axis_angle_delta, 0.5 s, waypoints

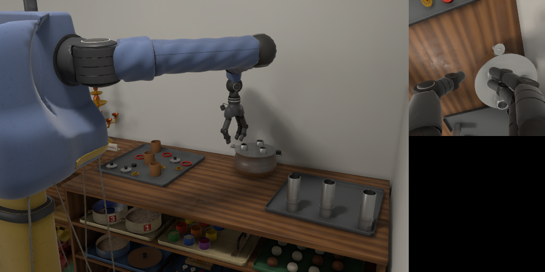R 859 -355 185, 1 -1 -100, 93 -37 1, 49, tips 0 -37 177, 15 35 178, -15 35 178. Base. Camera -838 -1066 823, 84 43 -32, 46 -89 -1

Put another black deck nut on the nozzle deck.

position: -6.2 18.9 -3.2; rotation: 0.00 0.01 1.00 33.5; gripper: 4.9; thumb: 0.0 0.0 0.0; index: 0.0 0.1 0.0; middle: 0.0 0.1 0.0
base: 0.0 0.0 0.0
